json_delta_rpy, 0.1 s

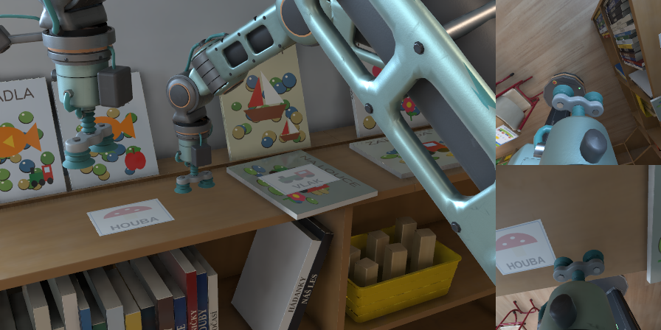R 646 -493 46, -1 0 -100, -69 -73 1, 40. L 564 -37 298, 0 0 -100, 0 -100 0, 40. Camera 206 502 551, 29 -87 -39, -95 -32 0

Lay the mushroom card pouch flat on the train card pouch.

{"right": {"position": {"x": 16.5, "y": 15.1, "z": -1.8}, "rotation": {"roll": 0.0, "pitch": 0.1, "yaw": -0.5}}}
